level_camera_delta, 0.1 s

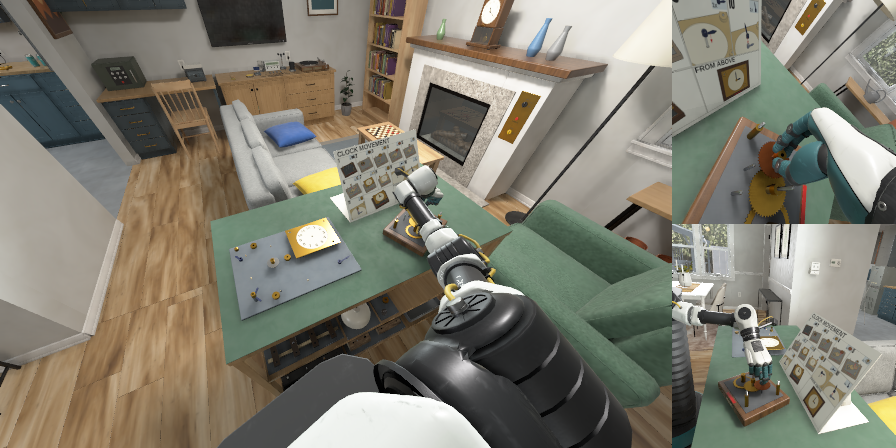R 341 601 674, 1 100 4, 74 -3 67, 5, tips 15 36 124, 23 55 125, 6 56 125, -10 43 56, -22 41 51. Base. Head -35 46. Camera 698, 0 72 69, 100 0 0

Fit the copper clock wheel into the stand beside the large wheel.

R500505500500500500495t501514495i498492497m500493497r500500500l500500500 B500500500
